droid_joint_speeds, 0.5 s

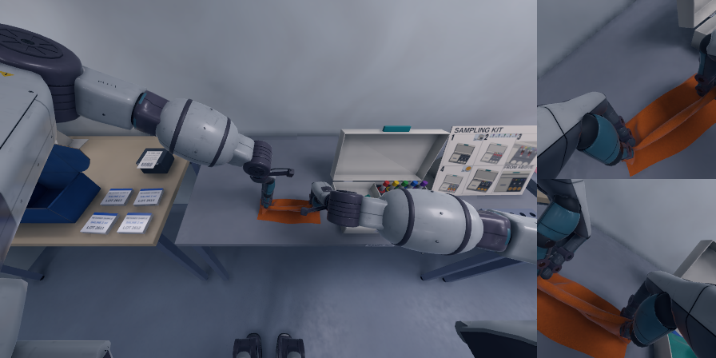R joints 62 60 -84 134 14 -77 86, 513 -182 55, 8 0 -100, 99 -6 8, 0, tips 20 50 153, 32 62 155, 5 60 154. L joints 110 26 -126 114 68 -56 90, 529 6 56, -42 4 -91, -90 9 42, 0, tips 20 -49 154, 31 -63 155, 6 -62 155. Torso joints 545. Base. Head 0 50. Camera 137 0 669, 64 0 -77, 0 -100 0

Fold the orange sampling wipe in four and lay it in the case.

[0.16, -0.03, 0.05, -0.11, 0.25, 0.02, -0.13, 1.00, 0.000, 0.000, 0.000, 0.000, 0.000, 0.000, 0.000, 0.000, 0.000, 0.06, -0.02, 0.02, -0.05, -0.12, -0.01, 0.04, 1.00, 0.000, 0.000, 0.000, 0.000, 0.000, 0.000, 0.000, 0.000, 0.000, 0.001, 0.000, 0.000, 0.000, 0.00, 0.00]
